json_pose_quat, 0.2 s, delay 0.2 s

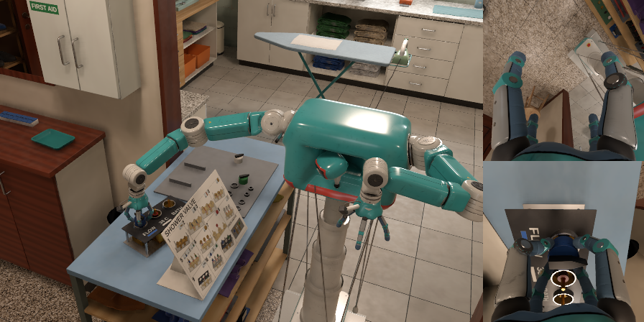R 367 -702 117, -1 -1 -100, -86 -52 1, 39, tips 0 -27 123, 27 0 123, 0 26 123, -26 0 123. L 396 140 390, 0 0 -100, 0 -100 0, 126, tips 0 73 123, 73 0 123, 0 -73 123, -73 0 123. Base. Camera 1537 197 1348, -77 -31 -55, -39 92 2
{"right": {"position": [0.367, -0.702, 0.117], "rotation": [0.007, 0.870, -0.492, -0.002], "gripper": 0.039, "thumb": [0.000, -0.027, 0.123], "index": [0.027, 0.000, 0.123], "middle": [0.000, 0.026, 0.123], "ring": [-0.026, 0.000, 0.123]}, "left": {"position": [0.396, 0.140, 0.390], "rotation": [0.001, -1.000, 0.001, 0.001], "gripper": 0.126, "thumb": [0.000, 0.073, 0.123], "index": [0.073, 0.000, 0.123], "middle": [0.000, -0.073, 0.123], "ring": [-0.073, 0.000, 0.123]}, "base": [0.000, 0.000, 0.000]}

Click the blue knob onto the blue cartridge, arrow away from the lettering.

{"right": {"position": [0.367, -0.702, 0.119], "gripper": 0.054, "thumb": [0.000, -0.034, 0.123], "index": [0.034, 0.000, 0.123], "middle": [0.000, 0.034, 0.122], "ring": [-0.035, 0.000, 0.123]}, "left": {"position": [0.396, 0.141, 0.390]}}
